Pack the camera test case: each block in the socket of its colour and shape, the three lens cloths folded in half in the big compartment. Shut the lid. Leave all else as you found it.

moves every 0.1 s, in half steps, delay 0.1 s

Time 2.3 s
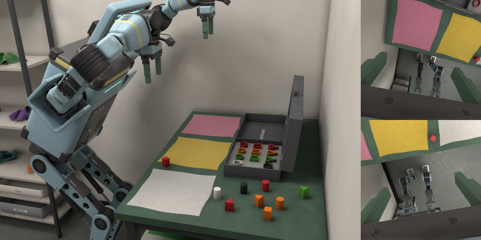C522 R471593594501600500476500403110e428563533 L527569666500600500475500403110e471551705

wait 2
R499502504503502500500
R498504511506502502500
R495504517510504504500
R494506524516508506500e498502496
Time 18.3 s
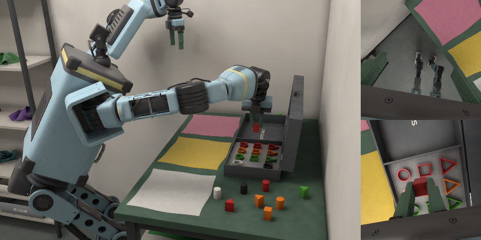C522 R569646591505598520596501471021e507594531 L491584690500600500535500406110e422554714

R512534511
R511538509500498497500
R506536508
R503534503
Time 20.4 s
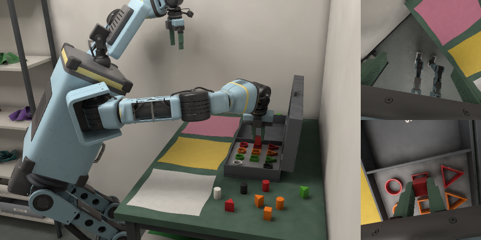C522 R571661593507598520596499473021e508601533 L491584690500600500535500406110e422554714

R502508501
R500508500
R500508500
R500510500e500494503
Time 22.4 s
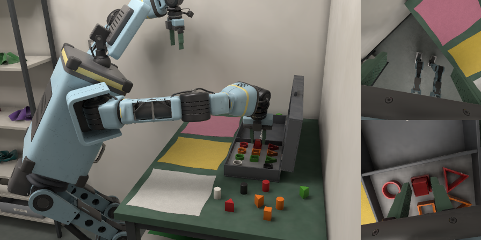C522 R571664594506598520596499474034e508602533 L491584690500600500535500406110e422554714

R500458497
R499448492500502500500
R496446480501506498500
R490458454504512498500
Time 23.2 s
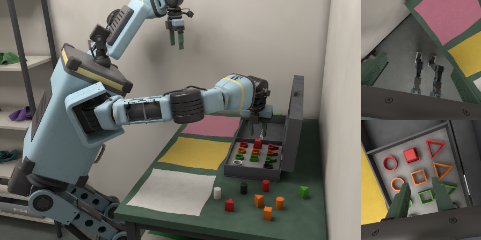C522 R568649576513596524592497460037e502595516 L491584690500600500535500406110e422554714

R483496408510520495504
R483496405510520495500e442508417
R483494405510522495500
R483494405510522495500
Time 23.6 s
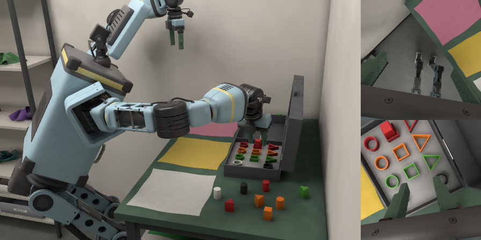C522 R564648555522593529584497445041e491597496 L491584690500600500535500406110e422554714

R484496406510520495503
R487496406508520494500
R496500408508520494500
R513506413510520495500
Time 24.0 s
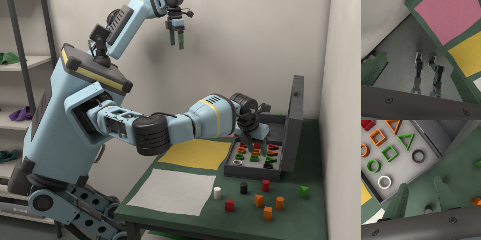C522 R561647535531590531574498433044e477602482 L491584690500600500535500406110e422554714

R530512420508518497500
R548520436505514497500
R559524454503508497503
R568526472501504498500e543490536
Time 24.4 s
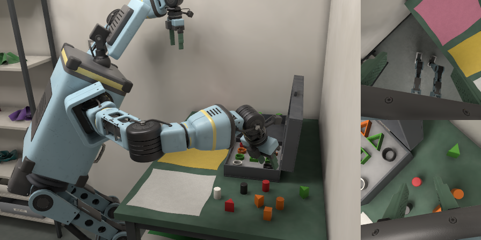C522 R569650519537587532565500424044e473605479 L491584690500600500535500406110e422554714

R571526483e557490547
R573526490498502499500e560494556
R569526491
R562522493
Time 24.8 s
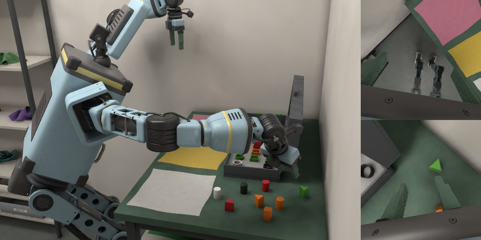C522 R585656515538587532564500423047e485604488 L491584690500600500535500406110e422554714

R549518495
R534512498
R521508500
hold
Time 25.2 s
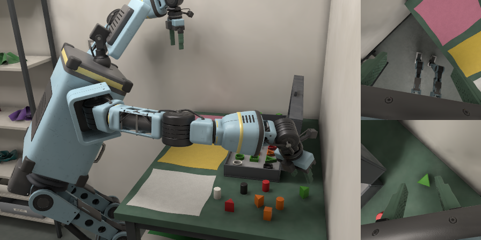C522 R594659514538587532564500423047e495607500 L491584690500600500535500406110e422554714

R503500500
hold
hold
R502506501
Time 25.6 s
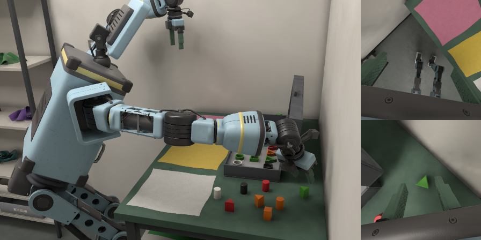C522 R595660514538587532564500423047e496607502 L491584690500600500535500406110e422554714

R503512503
R505522507
R506530508
R506532508
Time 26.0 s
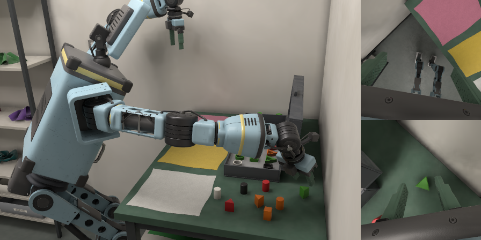C522 R595664515538587532564500423047e498609504 L491584690500600500535500406110e422554714

R506530505
R503528503
R500524500
R500518500
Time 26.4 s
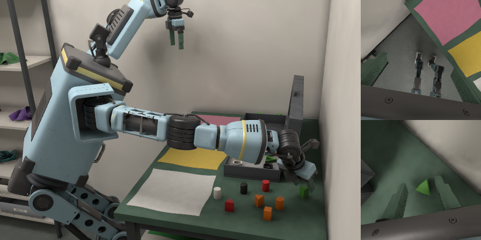C522 R596670516538587532564500423047e499612506 L491584690500600500535500406110e422554714

R500512500
R500508500
hold
hold
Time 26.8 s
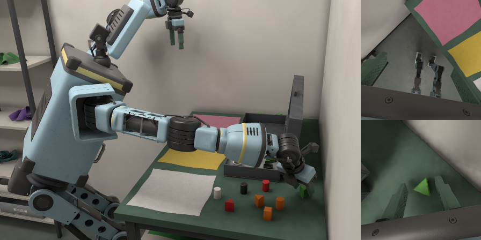C522 R596672516538587532564500423047e499614507 L491584690500600500535500406110e422554714

hold
R500500500500500500495
hold
R500500500500500500495
hold
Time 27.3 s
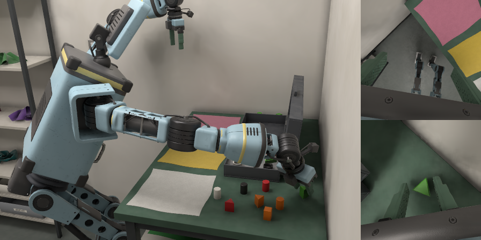C522 R596672516538587532564500423042e499614507 L491584690500600500535500406110e422554714

R500500500500500500495
hold
R500500500500500500495
hold
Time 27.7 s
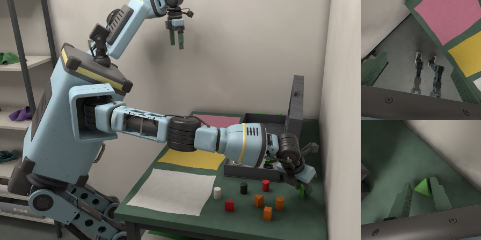C522 R596672516538587532564500423027e499614507 L491584690500600500535500406110e422554714

R500500500500500500495
hold
R500500500500500500495
hold
R500500500500500500495
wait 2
R500492500500500500504
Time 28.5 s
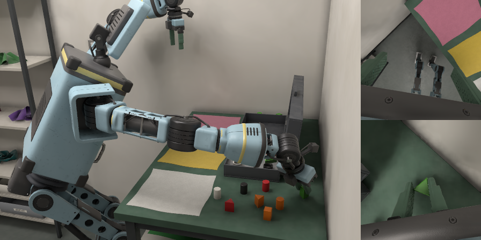C522 R596672516538587532564500423025e499614507 L491584690500600500535500406110e422554714

R500482500
R500466500
R497452500
R489442504500502500500e484462473
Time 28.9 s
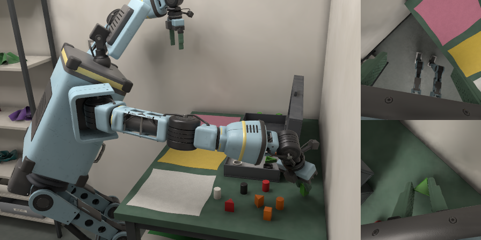C522 R596668516538587532564500423024e499612506 L491584690500600500535500406110e422554714

R478440504500504500500e473454458
R459452507502506501500e457464440
R444470509502508501500
R433478513500510500500
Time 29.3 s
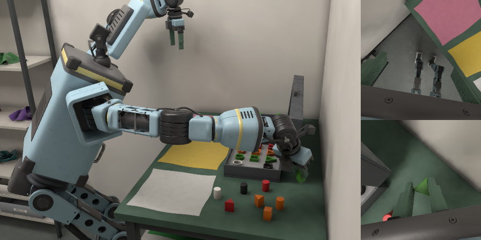C522 R590656517539587530561500421024e489603493 L491584690500600500535500406110e422554714

R422480519500514500500
R415482527502516501500
R421484545502518501500
R435488565502520501500
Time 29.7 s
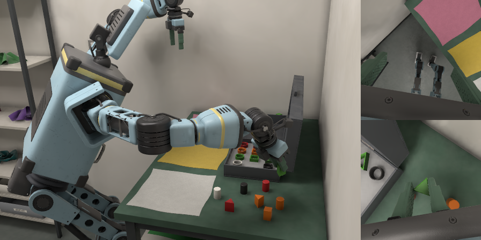C522 R573651521543587525551499414024e475604480 L491584690500600500535500406110e422554714

R462492586500518500500
R489494597500516500500e534480528
R506498602500516503500e550466544
R518498598502516501500e559470554
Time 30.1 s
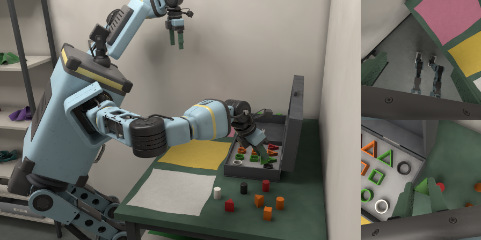C522 R566650540547586519539499408024e480600484 L491584690500600500535500406110e422554714

R526500595500514500500e561472564
R532504587500514500500e558480567
R541514568500512500500e552488568
R546524548500510500500
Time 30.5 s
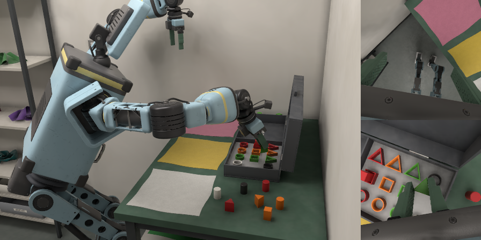C522 R571650558548587514530499405024e490596495 L491584690500600500535500406110e422554714

R531532525
R513536509501502498500
R503530500
R500520500
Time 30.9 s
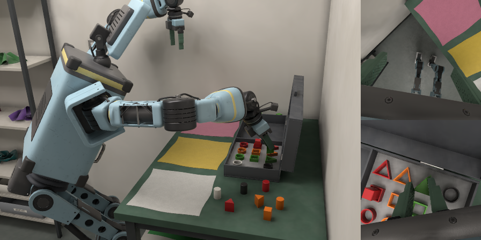C522 R578656565549587512525500403024e496597504 L491584690500600500535500406110e422554714

R500510500
hold
hold
hold
R500502497498502499500
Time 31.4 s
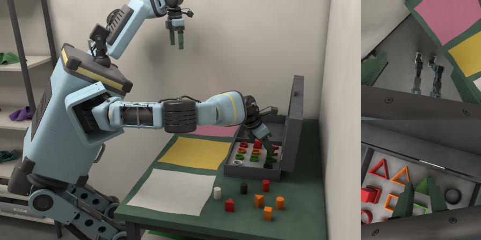C522 R578659565549586512525500403024e497598504 L491584690500600500535500406110e422554714

R500506497
R501510498
R503512497
R501512498
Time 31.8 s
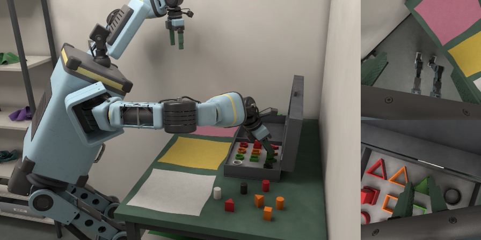C522 R578661564549586511524499403024e497599504 L491584690500600500535500406110e422554714

R500512500
R500510500
R500510500
R500510500
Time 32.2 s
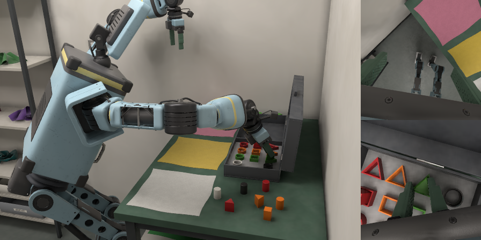C522 R578663564549586511524499403024e497600504 L491584690500600500535500406110e422554714

R500510500
hold
R500502500
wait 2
R500502500500500500511
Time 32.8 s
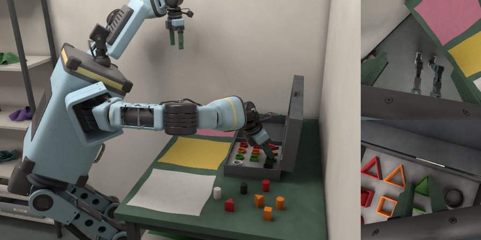C522 R578665564550586511524499403024e497600504 L491584690500600500535500406110e422554714

hold
hold
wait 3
R500492500
R500484500
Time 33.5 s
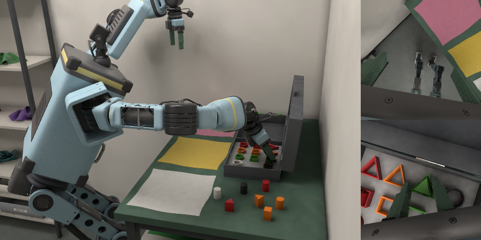C522 R578665564550586511524499403035e497601504 L491584690500600500535500406110e422554714

R500470500e497482500
R498460499
R487452491499496502500
R474452478496492505500
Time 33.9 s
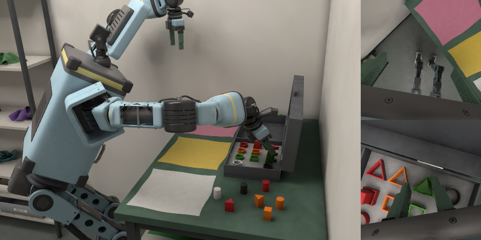C522 R578659564550586511524499403035e497598504 L491584690500600500535500406110e422554714

R456466459496484507500
R440486441496478510500
R440498429495478512500
R448500420495478512500
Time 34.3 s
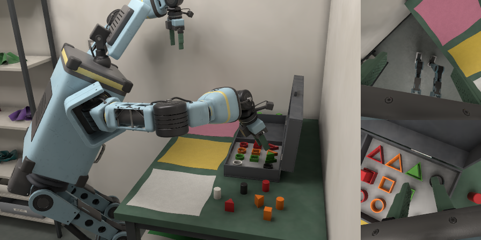C522 R569652556544589514535498406035e489597494 L491584690500600500535500406110e422554714

R462502413495478512500e450514451
R472504408494480510503e453510459
R478504406494482510500
R484504406496482510504
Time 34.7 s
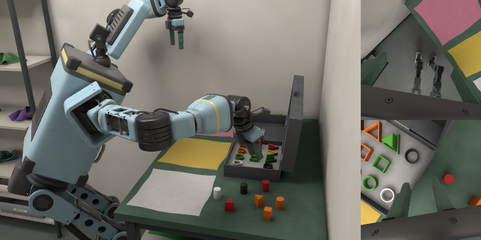C522 R560652537534593517550497413038e478601483 L491584690500600500535500406110e422554714

R491504404496480510500
R494506407495480509503
R497510415495484509500
R497518425495486509500
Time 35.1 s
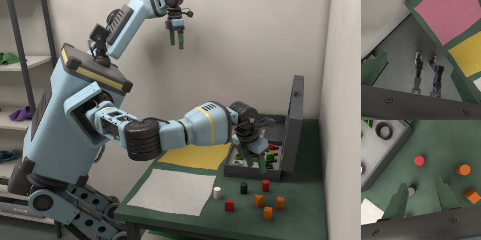C522 R557653514524595518563499423045e471605477 L491584690500600500535500406110e422554714

R498530451496490505500
R498538475
R501532490
R500520497
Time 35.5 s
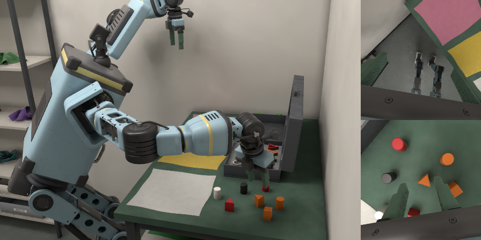C522 R557660505519597518568500426045e471606477 L491584690500600500535500406110e422554714

R500508500500498500500
R500504500
hold
hold
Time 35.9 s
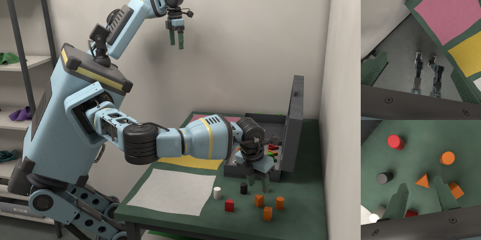C522 R557662504519597518568500427045e471606477 L491584690500600500535500406110e422554714

R500506500
R500516500
R499526502
R500532503
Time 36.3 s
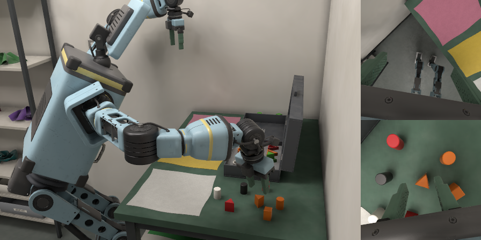C522 R557663504519597518568500427045e471607477 L491584690500600500535500406110e422554714

R500534500
R500530500
R500522500
R500516500
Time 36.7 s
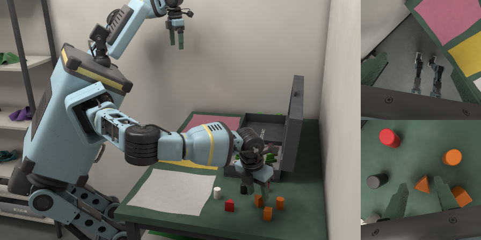C522 R557671505519597518568500427045e471608477 L491584690500600500535500406110e422554714

hold
hold
hold
hold
R500500500500500500495
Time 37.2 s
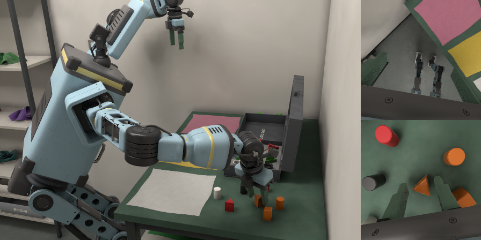C522 R557672505519597518568500427045e471608477 L491584690500600500535500406110e422554714

hold
R500500500499500502495
hold
R502500501500500500495
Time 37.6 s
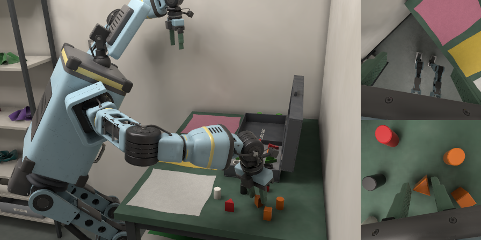C522 R557672505519597517568500427035e472608477 L491584690500600500535500406110e422554714

hold
R500500500500500500495
hold
R500500500500500500495
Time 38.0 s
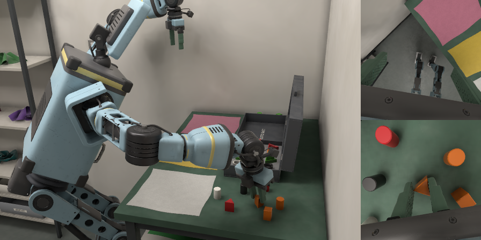C522 R557672505519597517568500427026e472608478 L491584690500600500535500406110e422554714

hold
R500500500500500500495
R500500500500500500504
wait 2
R500494500
R500482500
R500466500
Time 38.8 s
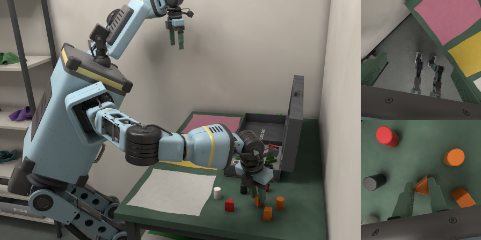C522 R557671505519597517568500427024e472608478 L491584690500600500535500406110e422554714

R500454500
R499442504500502500500
R501436514e502482501 Le500500500
R502444537500508500500
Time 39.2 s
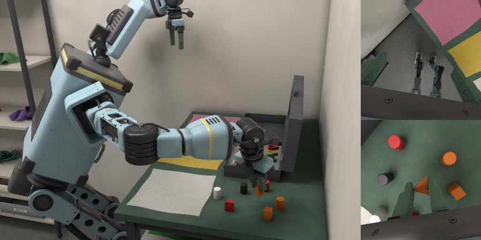C522 R557659506519597517567500426024e471606477 L491584690500600500535500406110e422554714

R503452564500514500500
R503470585499516502500
R506482596500518500500
R509490601500520500500
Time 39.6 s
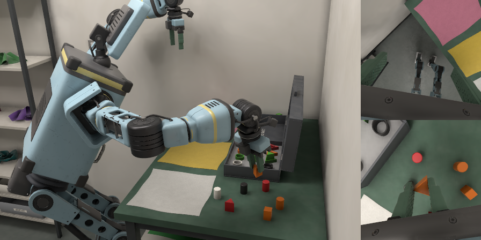C522 R557651520521597514560499420024e474603480 L491584690500600500535500406110e422554714

R511490600500518500500e541470539
R513492600500518500500
R519494599500518500500
R522500599500518500500
